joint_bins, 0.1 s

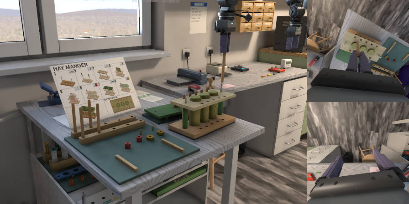R joints 64 73 -85 143 -84 -20 158, 253 -300 1043, 0 0 -100, 0 100 0, 94. L joints 81 105 -90 128 -82 -3 122, 250 495 1098, 0 0 -100, -15 99 0, 11. Torso joints 576. Base. Camera -398 1576 1253, 67 -68 -30, -71 -70 0

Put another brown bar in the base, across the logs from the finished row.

128 128 128 128 128 128 128 255 128 128 128 128 128 128 128 0 128 126 123 128
